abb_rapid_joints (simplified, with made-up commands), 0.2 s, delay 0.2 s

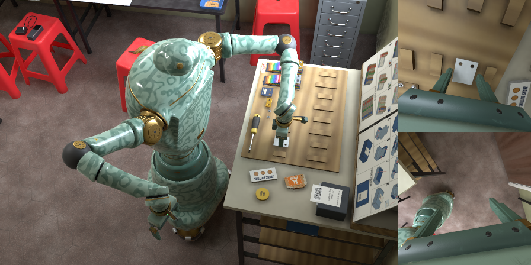R joints 35 126 -32 124 140 -83 36, 317 -474 228, 0 0 -100, 0 -100 0, 110. L joints 98 37 -105 106 109 -89 -67, 475 157 43, 0 0 -100, 29 -96 0, 56. Torso joints 259. Base. Camera 871 -901 1701, -36 45 -82, 85 51 -9
T_ROB_R: MoveAbsJ [35.4,125.6,-32.4,123.8,140.1,-83.4,35.9], v10, fine, tool0;
T_ROB_R: g_MoveTo 110.0;
T_ROB_L: MoveAbsJ [97.5,36.9,-105.0,105.6,108.6,-88.7,-67.0], v10, fine, tool0;
T_ROB_L: g_MoveTo 55.8;
Set_torso [258.9];
Set_base [0.0,0.0,0.0];

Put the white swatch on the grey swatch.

T_ROB_L: MoveAbsJ [95.7,36.8,-105.2,105.2,105.8,-87.3,-67.3], v40, fine, tool0;
Set_base [0.0,-0.1,0.0];
